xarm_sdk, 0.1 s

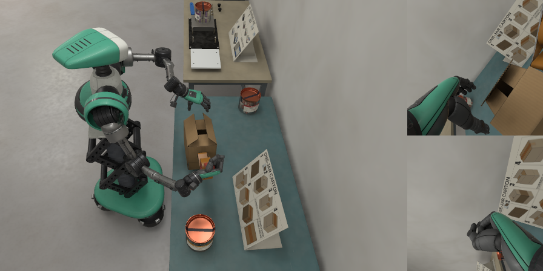R 500 -462 1195, 40 75 52, 91 -27 -32, 0, tips 35 65 102, 21 42 64, 6 40 64, -10 37 60, -22 34 59. L 470 -101 1106, 19 17 -97, -94 31 -13, 85, tips 15 3 125, 21 -97 126, 4 -98 126, -12 -97 121, -28 -98 105. Base. Camera 265 -1183 2209, 14 62 -77, 98 -17 4
right.set_servo_cartesian([500.1, -461.8, 1195.4, -31.0, -52.3, -81.0])
right.set_gripper_position(0)
right.move_thumb(34.6, 65.2, 101.6)
right.move_index(20.7, 41.7, 63.6)
right.move_middle(5.7, 40.1, 64.1)
right.move_ring(-9.8, 36.9, 60.3)
right.move_little(-22.2, 33.7, 58.5)
left.set_servo_cartesian([470.1, -101.0, 1106.0, -172.1, 12.8, -106.5])
left.set_gripper_position(756)
left.move_thumb(14.9, 3.1, 125.2)
left.move_index(20.7, -97.0, 125.7)
left.move_middle(4.2, -97.7, 125.5)
left.move_ring(-12.3, -96.9, 121.4)
left.move_little(-27.8, -98.4, 105.5)
base.move(0.0, 0.0, 0.0)

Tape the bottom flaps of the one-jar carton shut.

right.set_servo_cartesian([500.1, -460.9, 1197.3, -31.5, -52.0, -80.6])
right.move_thumb(33.8, 66.8, 100.9)
right.move_index(20.7, 41.5, 63.5)
right.move_middle(6.2, 40.2, 64.0)
right.move_ring(-10.0, 43.0, 50.5)
right.move_little(-22.6, 38.6, 45.1)
left.set_servo_cartesian([470.9, -102.8, 1093.3, -176.0, 4.8, -98.6])
left.set_gripper_position(708)
left.move_thumb(14.8, 2.1, 124.9)
left.move_index(20.7, -93.4, 125.7)
left.move_middle(4.2, -93.1, 125.5)
left.move_ring(-12.3, -92.6, 121.4)
left.move_little(-27.6, -95.3, 106.7)
base.move(-0.1, 0.1, 0.0)
